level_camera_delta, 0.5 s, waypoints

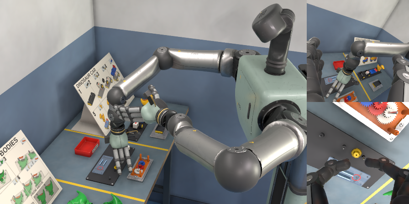R -130 1064 1326, 1 100 -1, 32 -1 -95, 23, tips 0 -22 129, 23 103 129, 0 19 131, -23 101 131. L -50 673 1167, -61 7 79, 73 -33 60, 126, tips 0 76 145, 23 -74 147, 0 -74 147, -23 -74 147. Camera 1118, 1 50 86, 100 -2 0

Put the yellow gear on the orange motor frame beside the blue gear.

R489522499500512500501t500499500i500500500m500500500r500502498 L500500500500500500500
